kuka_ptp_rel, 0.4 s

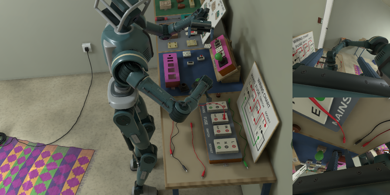R joints 60 38 -83 99 95 -64 99, 380 -53 911, -24 49 -84, -75 -64 -16, 21. L joints 42 30 -21 102 -59 75 -42, 431 59 1230, -15 -99 -7, -98 14 14, 110. Torso joints 487. Base. Camera 200 -1568 2320, -5 73 -68, 100 -2 -9

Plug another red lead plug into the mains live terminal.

R: PTP_REL {A1 -2.20, A2 -4.42, A3 -1.78, A4 -8.29, A5 6.47, A6 -0.98, A7 1.67}
L: PTP_REL {A1 -0.07, A2 0.02, A3 0.01, A4 0.04, A5 0.00, A6 -0.01, A7 -0.04}
